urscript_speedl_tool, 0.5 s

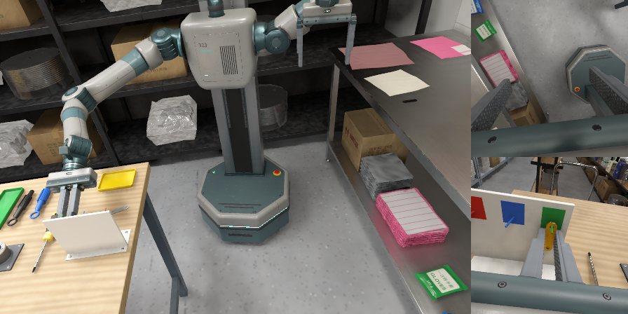R -550 638 561, 8 35 -93, -100 0 -9, 15. L 225 414 947, 0 100 0, -99 0 14, 128. Base. Camera 736, -7 63 78, 99 12 0

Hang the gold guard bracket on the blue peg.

speedl(in_tool([-0.001, -0.001, -0.044, 0.00, 0.00, 0.00]), a=5) # right
rq_move(254) # right
speedl(in_tool([0.000, 0.000, 0.000, 0.00, 0.00, 0.00]), a=5) # left
rq_move(0) # left
set_base([0.000, 0.000, 0.000])
